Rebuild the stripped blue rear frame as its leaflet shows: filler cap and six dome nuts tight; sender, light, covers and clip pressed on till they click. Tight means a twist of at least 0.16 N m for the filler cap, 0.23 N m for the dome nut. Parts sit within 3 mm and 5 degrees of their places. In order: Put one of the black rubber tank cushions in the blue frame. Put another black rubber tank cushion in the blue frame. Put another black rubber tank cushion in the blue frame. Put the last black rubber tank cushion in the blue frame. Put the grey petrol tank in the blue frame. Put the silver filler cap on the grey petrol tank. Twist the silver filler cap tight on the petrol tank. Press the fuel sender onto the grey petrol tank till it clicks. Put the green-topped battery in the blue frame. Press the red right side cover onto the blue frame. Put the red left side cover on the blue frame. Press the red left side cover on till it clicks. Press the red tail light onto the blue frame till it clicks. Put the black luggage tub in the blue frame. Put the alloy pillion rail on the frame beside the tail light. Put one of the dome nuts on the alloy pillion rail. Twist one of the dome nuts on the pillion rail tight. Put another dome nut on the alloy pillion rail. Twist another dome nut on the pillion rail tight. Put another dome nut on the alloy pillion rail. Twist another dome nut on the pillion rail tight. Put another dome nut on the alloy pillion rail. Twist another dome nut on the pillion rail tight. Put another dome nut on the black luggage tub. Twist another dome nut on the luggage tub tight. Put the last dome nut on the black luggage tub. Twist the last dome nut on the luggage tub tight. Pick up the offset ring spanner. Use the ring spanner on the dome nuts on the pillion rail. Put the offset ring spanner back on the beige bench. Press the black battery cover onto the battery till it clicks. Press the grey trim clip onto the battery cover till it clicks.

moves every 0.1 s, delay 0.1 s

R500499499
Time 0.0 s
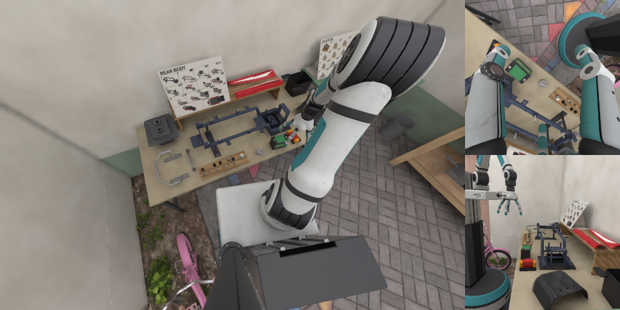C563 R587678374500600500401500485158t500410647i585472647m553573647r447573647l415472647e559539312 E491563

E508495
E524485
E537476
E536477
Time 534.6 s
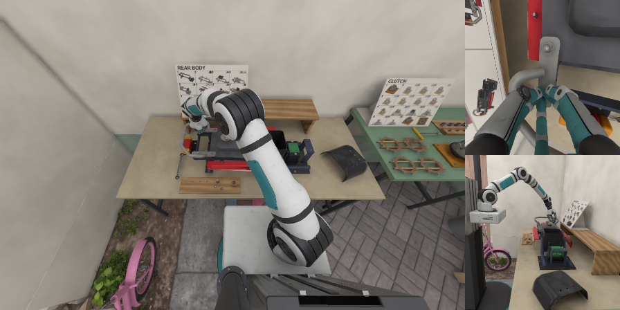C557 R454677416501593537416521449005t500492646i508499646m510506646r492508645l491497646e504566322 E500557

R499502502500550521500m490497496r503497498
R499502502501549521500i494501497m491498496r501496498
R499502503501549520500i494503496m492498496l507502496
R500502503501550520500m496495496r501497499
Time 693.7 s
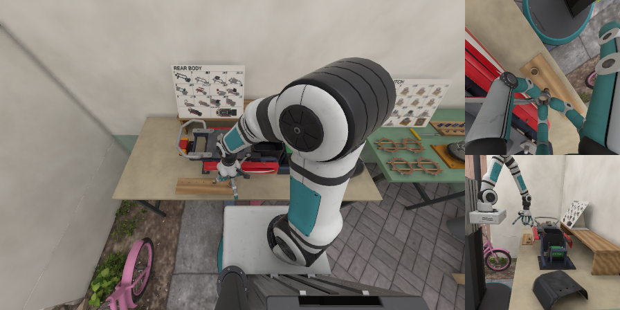C557 R496679335500600497400500503020t500481633i612464629m512515633r491513632l443481647e529533288 E500557

R484499516501515500500
R486499517501515500500
R487499517500515501500
R488499518500515501500
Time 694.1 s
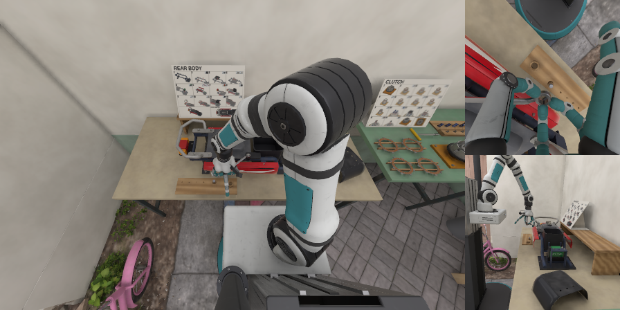C557 R489680342500600497403500525020t500481633i612464629m512515633r491513632l443481647e525536294 E500557

R489498519501515500500
R490498520501515500500
R491498520500515500500
R492498521500515500500
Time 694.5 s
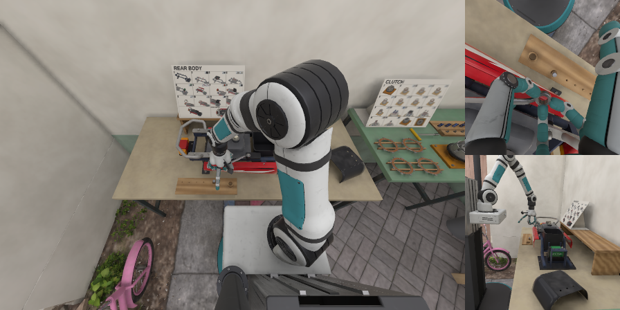C557 R485680349499600497410500544020t500481633i612464629m512515633r491513632l443481647e523538297 E500557

R494498522501515501500
R495498520501514501500
R498498513501509500500
R500498504
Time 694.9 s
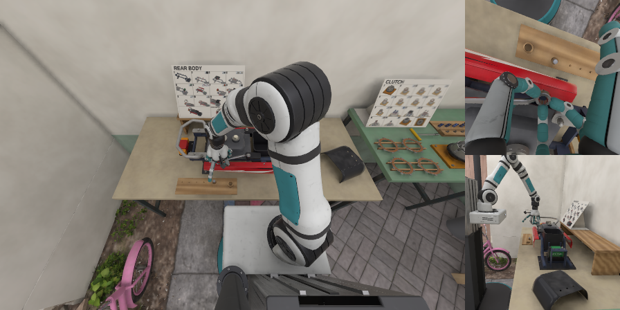C557 R482680358498600497423500564020t500481633i612464629m512515633r491513632l443481647e521541302 E500557

R502498495501496500500
R504498489500492500500
R505498487500491500500
R505498489500492500500
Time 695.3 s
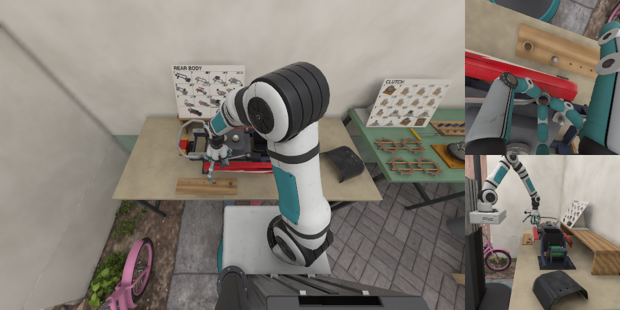C557 R482680356498600498420500561020t500481633i612464629m512515633r491513632l443481647e521541301 E500557

R503499493
R502499497
hold
hold
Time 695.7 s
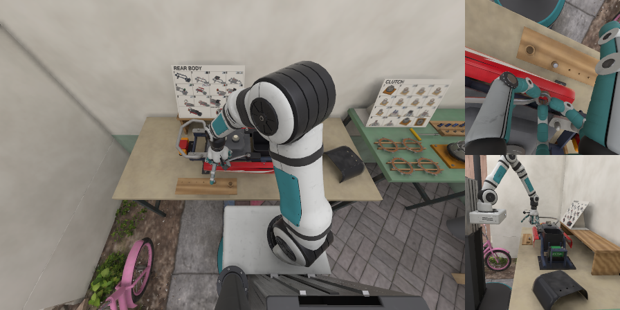C557 R483680354498600498416500555020t500481633i612464629m512515633r491513632l443481647e522540300 E500557

R502500496501498499500
R503501494501496498500
R503500492501495498500
R503499493501496498500
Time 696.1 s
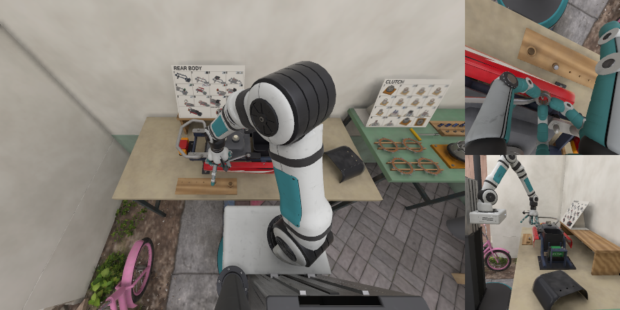C557 R483680352500600498414501552020t500481633i612464629m512515633r491513632l443481647e521540299 E500557

R500499501501501498500
R498499507501505497500
R499499503501502497500
R502499495501497497500
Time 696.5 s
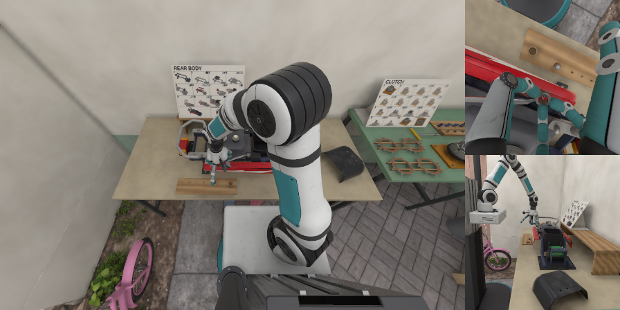C557 R483680353504600500415503553020t500481633i612464629m511515633r491513632l443481647e520540299 E500557

R503498494502497497500
R501497499502500497500
R500496501
R500496500
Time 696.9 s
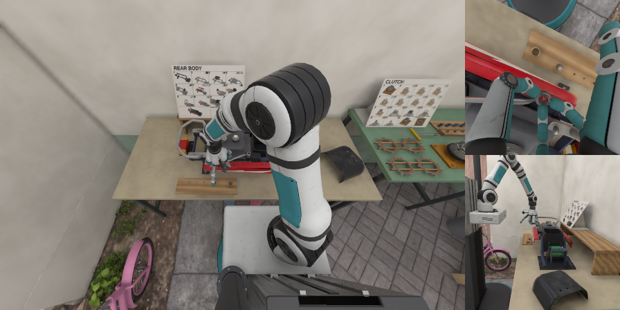C557 R483680352508600502414506551020t500481633i612464629m512515633r491513632l443481647e519540298 E500557

R501497499
hold
hold
R499489495500495500500
R495480490499488500500
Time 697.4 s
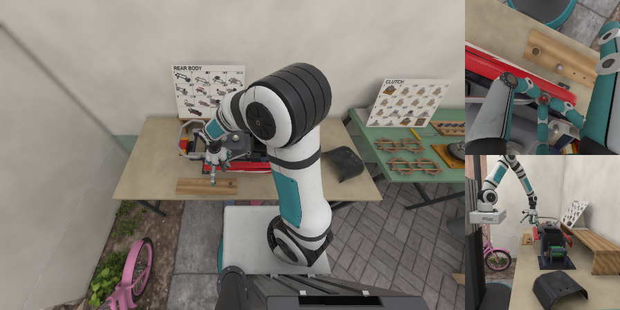C557 R483679352508600502414506551020t500481633i612464629m512515633r491513632l443481647e520540298 E500557

R491477484498479501500
R487481479498471501500
R484488474498465501500
R483494471497462501500
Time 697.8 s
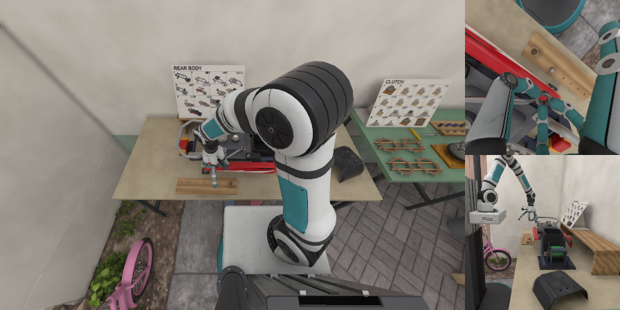C557 R479671346506600502403506525020t500481633i612464629m512515633r491513632l443481647e522536291 E500557

R482498471497461502500
R482499472498462502500
R485501475499466502500
R488503480499472502500
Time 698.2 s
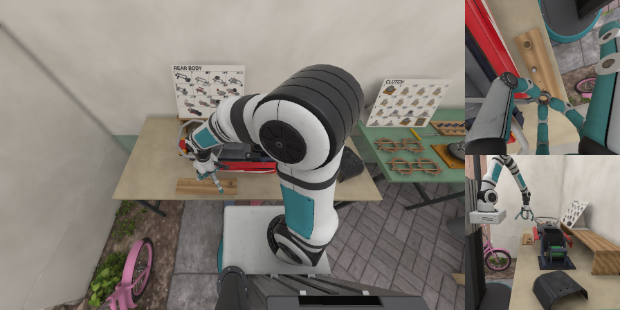C557 R471670334504600501405504469020t500481633i612464629m512515633r491513632l443481647e522534286 E500557

R493506486499482501500
R496508492499490500500
R499508497500495500500
R500507499500499501500
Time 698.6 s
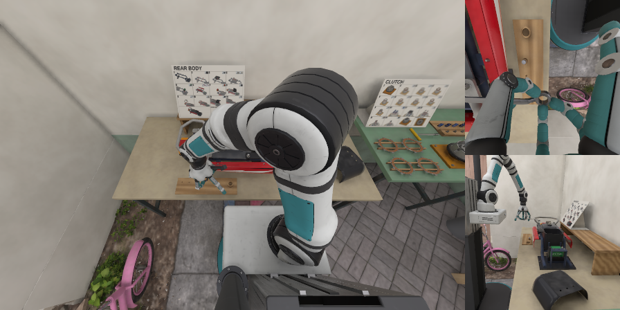C557 R467673328502600500419502442020t500481633i612464629m512515633r491513632l443481647e520535285 E500557

R501504499
hold
hold
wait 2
R501505499503500500500
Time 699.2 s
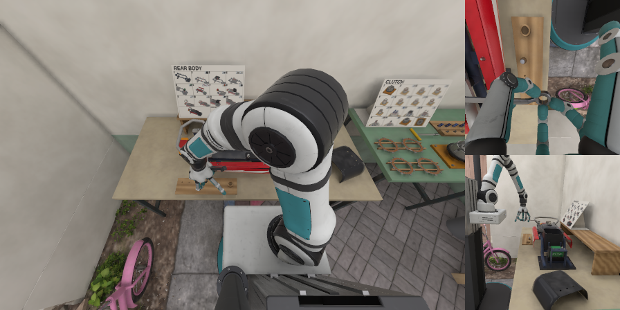C557 R467675328501600500419501441020t500481633i612464629m512515633r491513632l443481647e518536286 E500557

R501511498505500500500
R501509498
R501502500499500500500
R501500501497500500500
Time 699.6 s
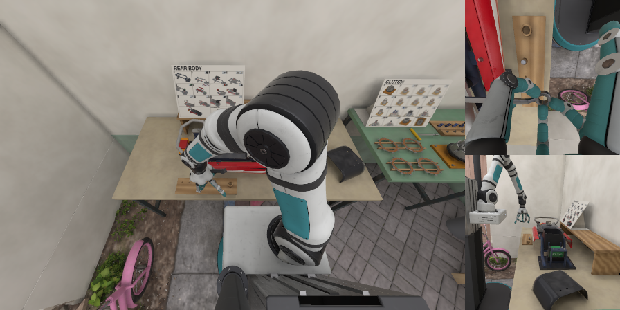C557 R467678328502600504419504441020t500481633i612464629m512515633r491513632l443481647e517536287 E500557

R501501500497500500500
R501501499
R501501498499501501500
R503500499500499501500
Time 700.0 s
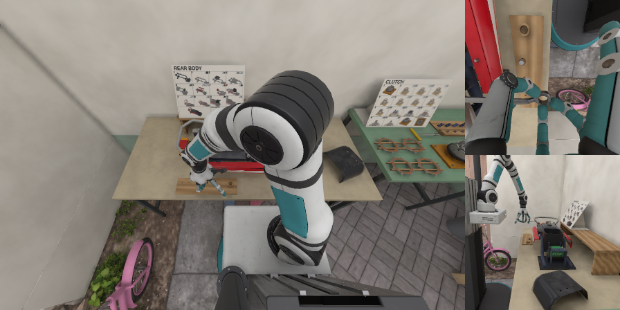C557 R467679328502600500419502441020t500481633i612464629m512515633r491513632l443481647e516537288 E500557

R505499499500497500500
R502498499
R499499499500501500500
R497499500500504500500
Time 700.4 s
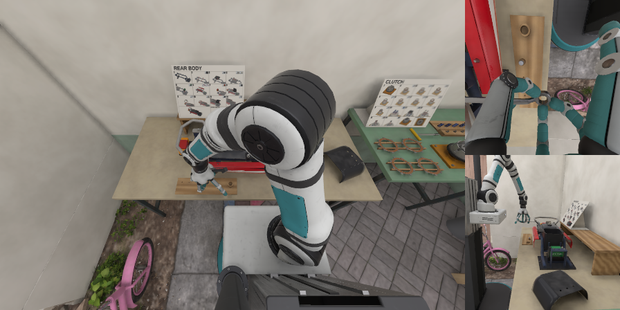C557 R467679328501600500420501439020t500481633i612464629m511515633r491513632l443481647e516537288 E500557

R495499500500505500500
R495499500500504500500
R497499500
R502499500501499500500
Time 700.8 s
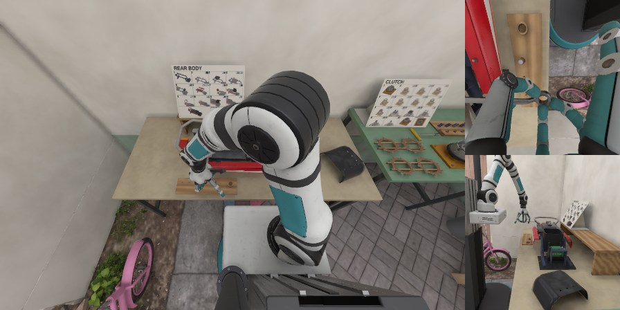C557 R465679328502600499417501444020t500481633i612464629m512515633r491513632l443481647e515538288 E500557

R506499500501496500500
R505500499
R501501499501500500500
hold
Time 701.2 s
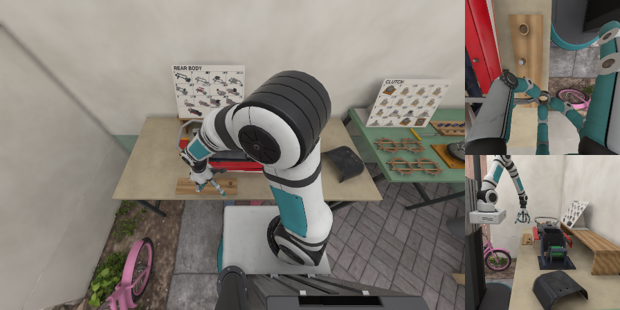C557 R466679328502600500419501442020t500481633i612464629m512515633r491513632l443481647e515537288 E500557

hold
hold
R491499500500507501500
R481499501500514501500
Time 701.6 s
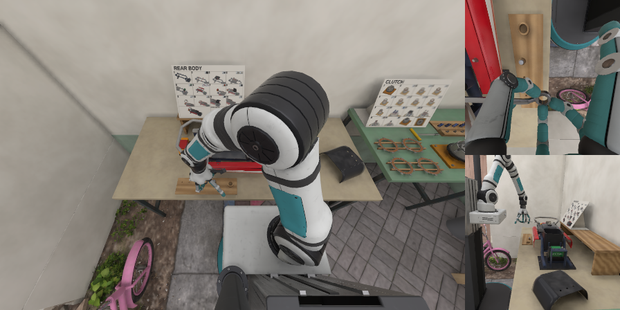C557 R466680328502600500418502442020t500481633i612464629m512515633r491513632l443481647e515538288 E500557

R477499503500516500500
R477498504500516500500
R478498506500516500500
R478499507500517500500
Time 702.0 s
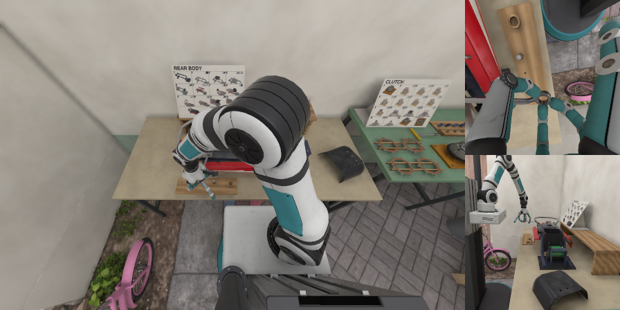C557 R457680330502600500408501461020t500481633i612464629m512515633r491513632l443481647e510540290 E500557

R478499508501517501500
R479499510501516501500
R480498511500516501500
R482498511500515501500
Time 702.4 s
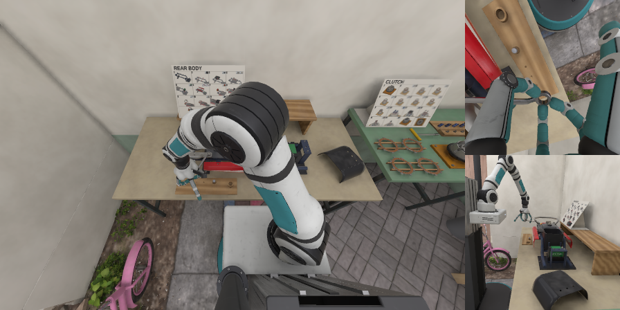C557 R447680333501600500401501485020t500481633i612464629m512515633r491513632l443481647e505544293 E500557

R489498507500509501500
hold
R505498496501497500500
R510498493501493500500
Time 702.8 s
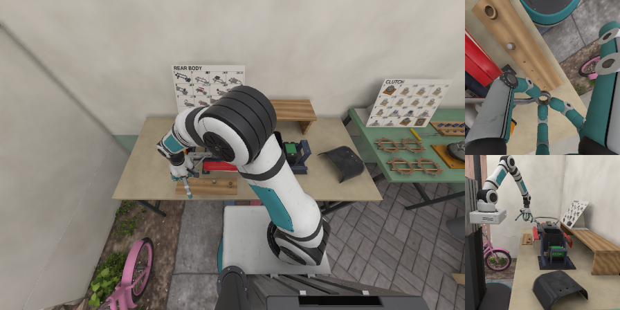C557 R443680336501600499400501499020t500481633i612464629m512515633r491513632l443481647e503546294 E500557

R512499492500491500500
R510499493500492500500
R506499496
hold
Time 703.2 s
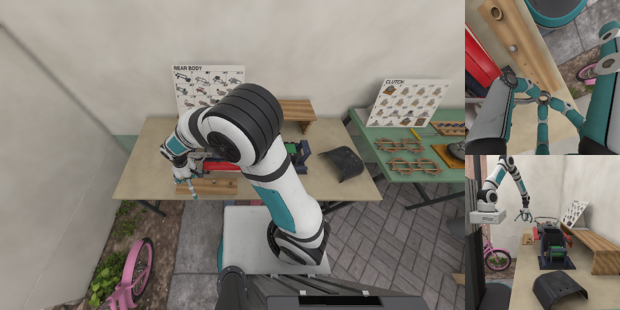C557 R446680334501600499401501489020t500481633i612464629m512515633r491513632l443481647e504544293 E500557

hold
R504500497501498499500
R506501496503496498500
R507501495503495499500
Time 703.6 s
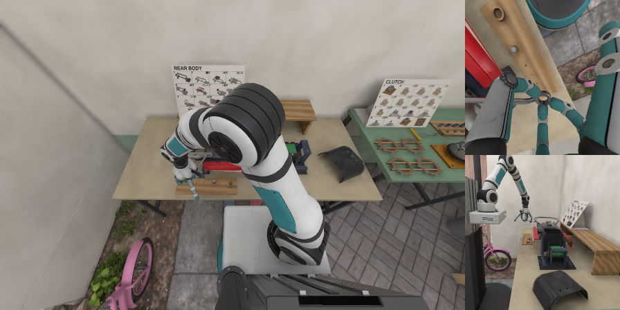C557 R448680333502600501401503485020t500481633i612464629m512515633r491513632l443481647e505544292 E500557

R506500496502496499500
R500499500502501499500
R493499504503506499500
R497499501503503499500
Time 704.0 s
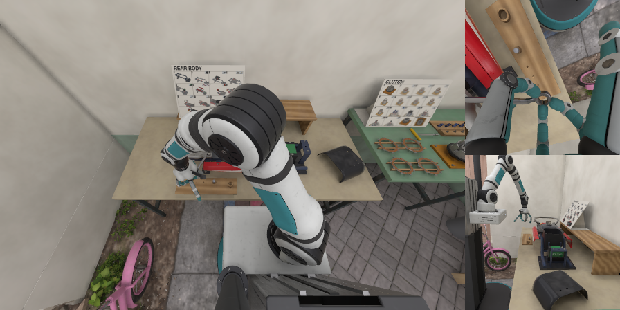C557 R448680333503600504401504484020t500481633i612464629m512515633r491513632l443481647e505544292 E500557

R505498496503497498500
R506496496
R501495499502500500500
R499496501
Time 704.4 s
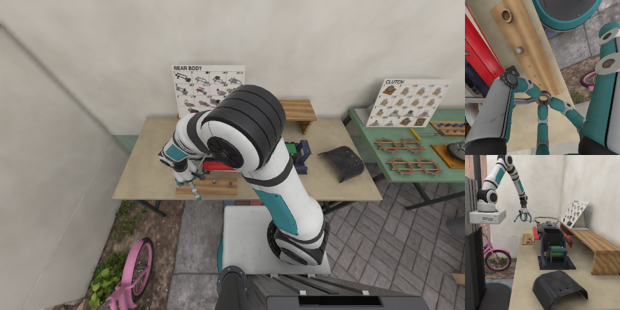C557 R448680333505600507402506484020t500481633i612464629m512515633r491513632l443481647e504543290 E500557

R500496500
R501497500
hold
hold
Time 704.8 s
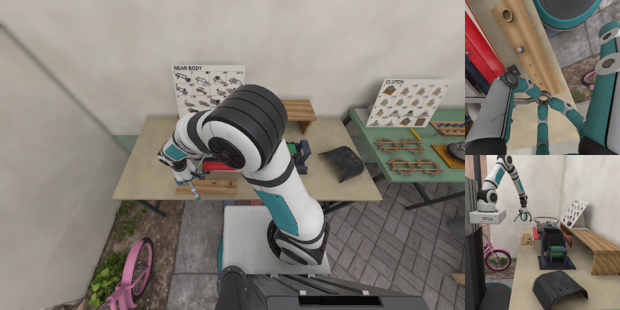C557 R448679333505600508401506484020t500481633i612464629m512515633r491513632l443481647e505543290 E500557

hold
R502486504
R503473511499499500500
R504463520499498500500
R505460528499497500500
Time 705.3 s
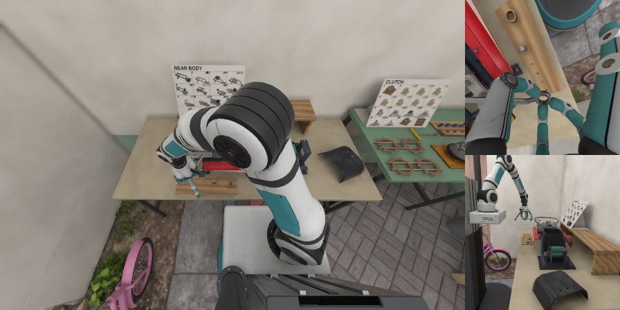C557 R448674335505600507402506484020t500481633i612464629m512515633r491513632l443481647e508541289 E500557

R506461537498496500500
R508467543498495501500
R509479547498495501500
R509492549498495501500
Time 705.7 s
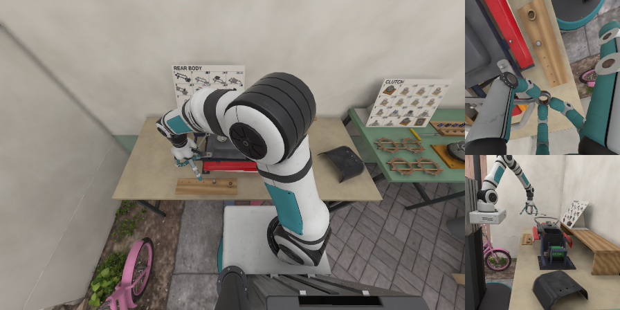C557 R451657353503600504403504477020t500481633i612464629m512515633r491513632l443481647e514540294 E500557

R507509546498495501500
R507522540499496500500
R505530528500497500500
R504531518500498501500
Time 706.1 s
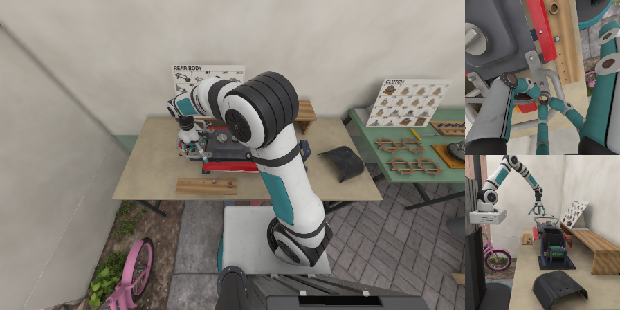C557 R454661370502600501404503471020t500481633i612464629m512515633r491513632l443481647e511546303 E500557

R502526508
R502519504
R501511501
R501507499
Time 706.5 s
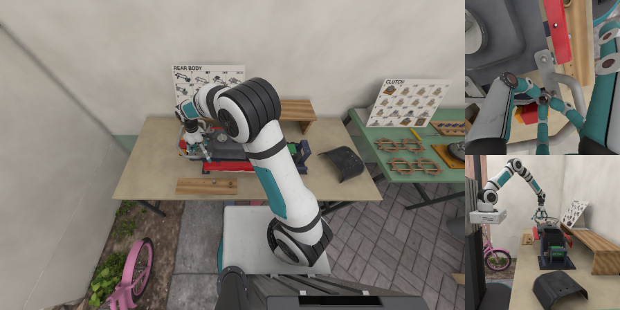C557 R455672375502600500405502469020t500481633i612464629m512515633r491513632l443481647e508552310 E500557

R501503499
hold
hold
hold
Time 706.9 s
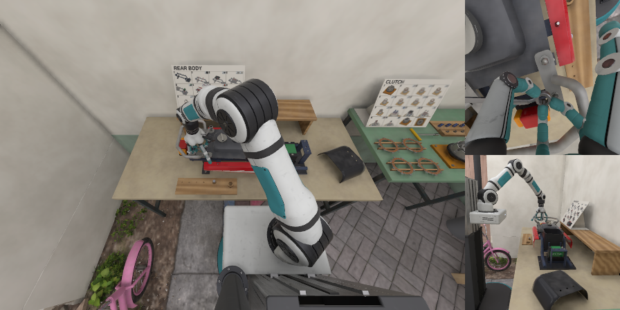C557 R455675375502600500405502469020t500481633i612464629m512515633r491513632l443481647e507553311 E500557

hold
R501503498502500500500
R501507498
R500506499500500500500
R501501500497500501500
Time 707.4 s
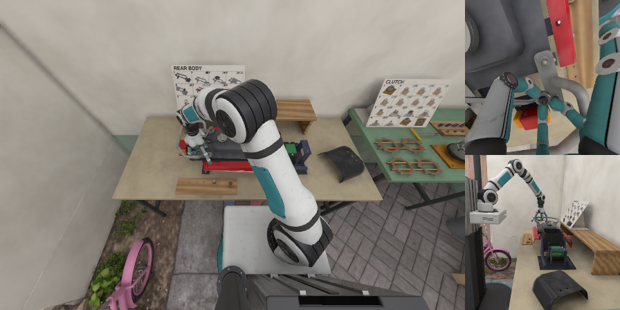C557 R455677375502600502405502469020t500481633i612464629m512515633r491513632l443481647e507553311 E500557

R501500500497500501500
R502500499498500501500
R501501498
R501500498499501500500
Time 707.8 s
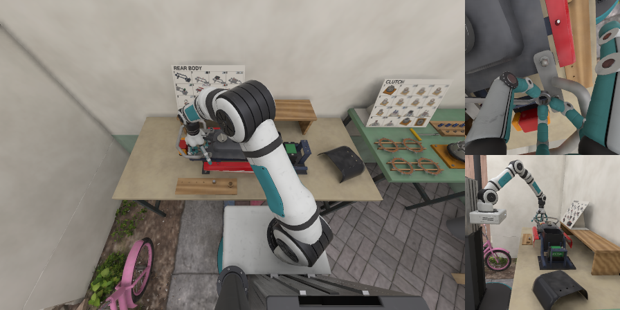C557 R455678375500600498405500469020t500481633i612464629m512515633r491513632l443481647e507555312 E500557

R501500498499500500500
R502499499500498500500
R501499499
R500498500500501500500
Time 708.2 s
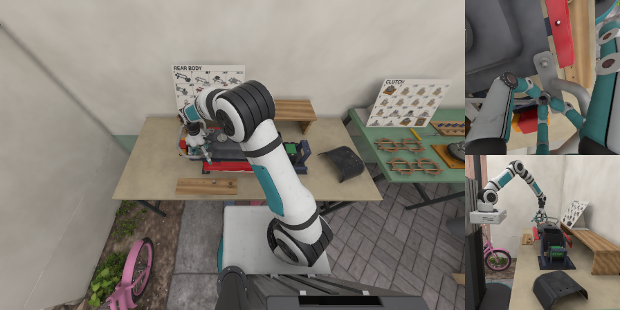C557 R455678375501600497405500468020t500481633i612464629m512515633r491513632l443481647e506555313 E500557

R499499500500502500500
R499499500500503500500
R498498500
R499498501
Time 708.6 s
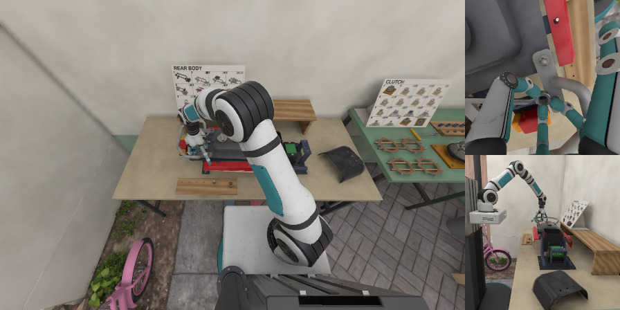C557 R454678375501600496404500471020t500481633i612464629m512515633r491513632l443481647e506556313 E500557

R501499500501499500500
R504499499501498500500
R503498499
R501499499501501500500
